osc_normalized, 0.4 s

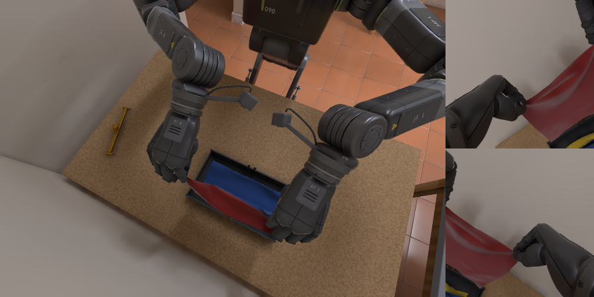R 687 -4 335, 35 2 -94, 93 8 35, 0, tips 15 39 125, 21 51 126, 4 48 126, -12 47 122, -28 49 109. L 688 206 317, 35 -3 -93, -93 9 -36, 0, tips 15 -36 125, 21 -50 126, 4 -49 125, -13 -47 122, -28 -49 109. Base. Camera 734 130 759, -31 -18 -93, -44 90 -3

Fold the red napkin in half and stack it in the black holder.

[-0.092, 0.058, -0.244, -0.009, 0.055, 0.003, 1.00, 0.000, 0.000, 0.000, 0.000, 0.000, 0.000, 0.000, 0.000, 0.000, 0.000, 0.000, 0.000, 0.000, 0.000, 0.000, -0.092, 0.059, -0.250, 0.006, 0.047, 0.010, 1.00, 0.000, 0.000, 0.000, 0.000, 0.000, 0.000, 0.000, 0.000, 0.000, 0.000, 0.000, 0.000, 0.000, 0.000, 0.000, 0.000, 0.000, 0.000]
